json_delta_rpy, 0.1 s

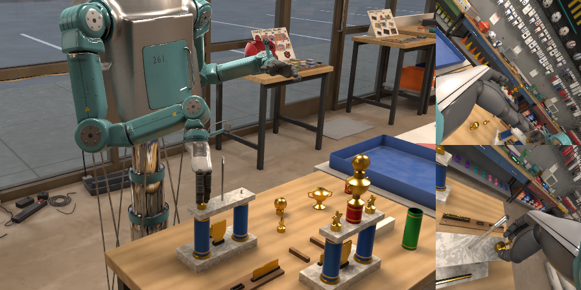R 415 -211 214, 0 0 -100, 64 -77 0, 32, tips 11 23 124, 21 67 125, 4 71 126. L 322 328 429, 24 -97 4, -96 -24 14, 96, tips 15 12 123, 21 -106 124, 4 -106 125. Base. Camera 1088 -1081 781, -55 76 -36, 81 59 1

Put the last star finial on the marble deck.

{"right": {"grip": 0.35, "middle": {"middle_x": -0.2, "middle_y": -1.8, "middle_z": 0.2}}}
